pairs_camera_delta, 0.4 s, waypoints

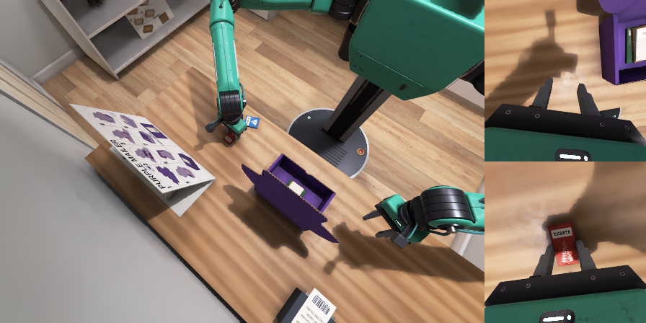R -37 -114 892, 1 35 94, -73 -64 25, 39. L 386 187 632, -16 44 88, -49 -81 31, 45. Base. Camera 1628, -1 -35 -94

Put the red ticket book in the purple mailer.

R: position x=+3 y=-8 z=-31 grip=-6 | L: position x=+0 y=+0 z=+0 | base forward=+0 left=+0 turn_left=+0.0
